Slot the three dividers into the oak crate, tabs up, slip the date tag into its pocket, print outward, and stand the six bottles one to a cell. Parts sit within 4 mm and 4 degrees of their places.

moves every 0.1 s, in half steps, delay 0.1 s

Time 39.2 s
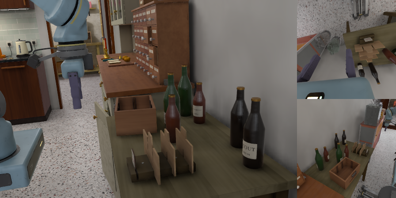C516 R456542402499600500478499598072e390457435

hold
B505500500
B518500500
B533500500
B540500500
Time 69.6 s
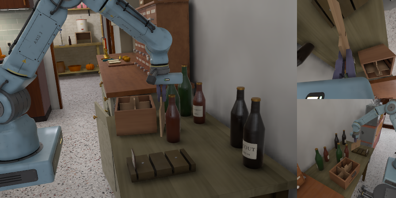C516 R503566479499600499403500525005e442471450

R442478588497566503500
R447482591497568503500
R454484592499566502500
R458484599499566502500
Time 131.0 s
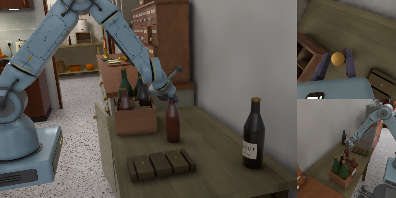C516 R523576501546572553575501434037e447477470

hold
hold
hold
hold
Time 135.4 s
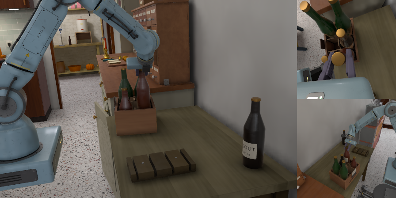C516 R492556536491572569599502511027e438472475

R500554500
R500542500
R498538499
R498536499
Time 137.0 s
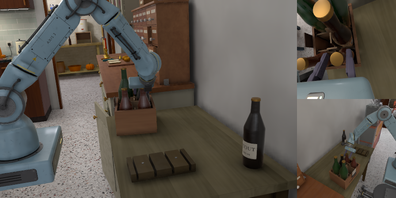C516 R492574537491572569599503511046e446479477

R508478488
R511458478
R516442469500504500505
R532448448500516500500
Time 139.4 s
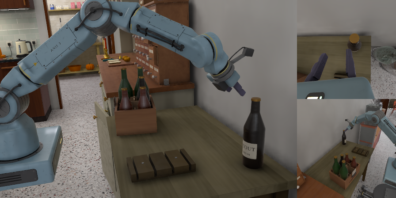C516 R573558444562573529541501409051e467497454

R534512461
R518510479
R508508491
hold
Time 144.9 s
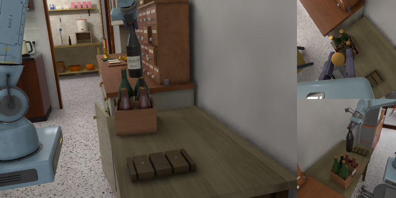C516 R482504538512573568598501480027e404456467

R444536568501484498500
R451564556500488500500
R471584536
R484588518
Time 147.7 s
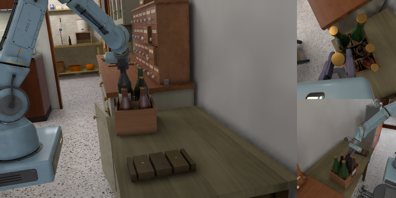C516 R471552552507573568599501490027e418463480

R498544499
R498538499
R500536497
R498526499
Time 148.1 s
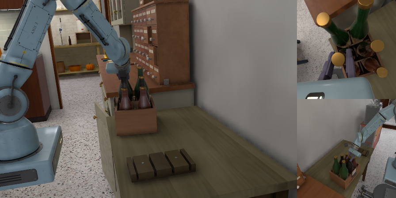C516 R471562552506572569599501490027e424466482

R498516499
R498508499
hold
R498502499
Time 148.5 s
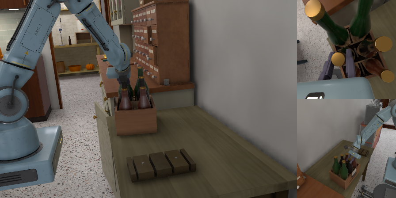C516 R471565552506572569599501490027e425467483

hold
hold
R500504500499498502517
R503504500
R503504500500500500500
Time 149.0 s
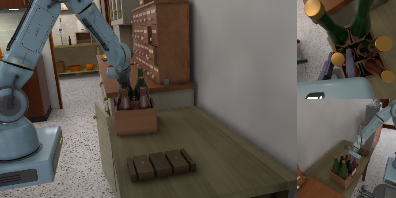C516 R471566552505573569600502491037e426468484

R500500500
hold
hold
hold
R502490494
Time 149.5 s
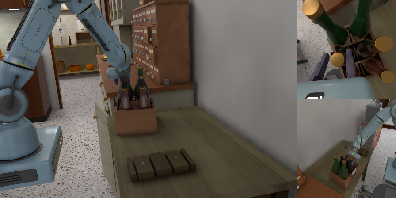C516 R471566552506572569600501490045e426468483

R505478486
R504454477
R501432472
R499418467
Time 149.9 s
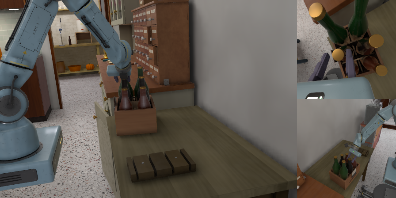C516 R472559548506572569600501490045e420463478

R499414465
R499426470
R498444477
R499468486
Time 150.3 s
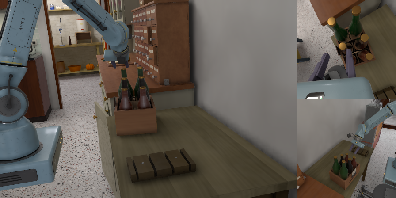C516 R471542541506573569600501490045e410458471

R501484493
R501494498
hold
hold
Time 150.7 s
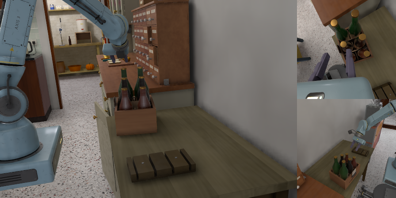C516 R471538540506573568600501490045e409457470

hold
R500500500
hold
hold
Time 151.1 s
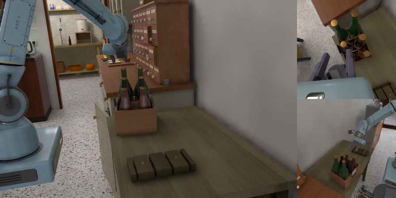C516 R471538540506573569600501490045e409457470

hold
hold
hold
hold
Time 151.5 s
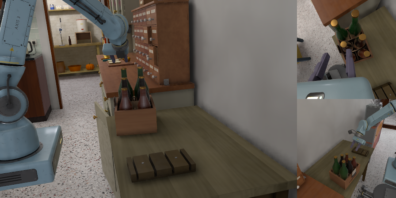C516 R471538540506573569600501490045e409457470

done
